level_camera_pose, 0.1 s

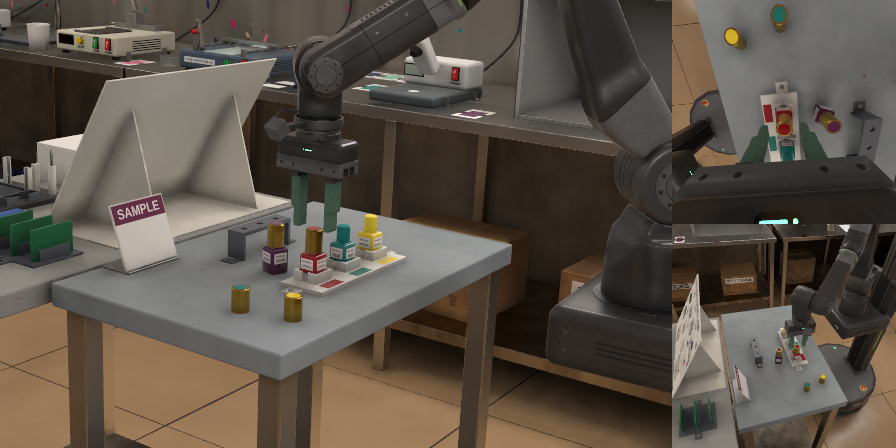R -13 432 1557, 0 100 0, -82 0 58, 43. Base. Camera 1330, 1 27 96, 100 -4 0
R497608639500600500418500558043 B500500500

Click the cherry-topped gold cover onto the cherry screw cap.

R497615639500600500418500558043
